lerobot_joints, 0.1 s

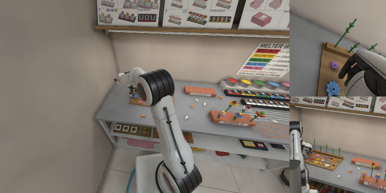R joints -23 31 92 -61 57 78, 708 156 35, -1 0 -100, 75 -66 0, 30, tips 23 31 157, 23 102 158, 9 62 105, -14 57 94, -31 55 84. Torso joints 419. Base. Camera 23 148 688, 70 -8 -71, -12 -99 0
{"j1.pos": -23.1, "j2.pos": 31.3, "j3.pos": 92.2, "j4.pos": -61.2, "j5.pos": 57.4, "j6.pos": 77.9, "grip.pos": 22, "thumb_x.pos": 23.2, "thumb_y.pos": 30.8, "thumb_z.pos": 156.6, "index_x.pos": 23.1, "index_y.pos": 101.9, "index_z.pos": 158.1, "middle_x.pos": 8.7, "middle_y.pos": 61.9, "middle_z.pos": 105.3, "ring_x.pos": -14.1, "ring_y.pos": 57.0, "ring_z.pos": 93.5, "little_x.pos": -30.5, "little_y.pos": 55.3, "little_z.pos": 84.4, "t1.pos": 419.3, "forward.pos": 0.0, "left.pos": 0.0, "turn_left.pos": 0.0}

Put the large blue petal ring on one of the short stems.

{"j1.pos": -23.0, "j2.pos": 32.6, "j3.pos": 92.8, "j4.pos": -61.9, "j5.pos": 55.5, "j6.pos": 79.9, "grip.pos": 22, "thumb_x.pos": 23.2, "thumb_y.pos": 30.6, "thumb_z.pos": 156.6, "index_x.pos": 23.2, "index_y.pos": 101.9, "index_z.pos": 158.1, "middle_x.pos": 8.7, "middle_y.pos": 62.0, "middle_z.pos": 105.2, "ring_x.pos": -14.2, "ring_y.pos": 57.1, "ring_z.pos": 92.8, "little_x.pos": -30.2, "little_y.pos": 55.3, "little_z.pos": 84.4, "t1.pos": 419.4, "forward.pos": 0.2, "left.pos": 0.1, "turn_left.pos": 0.0}
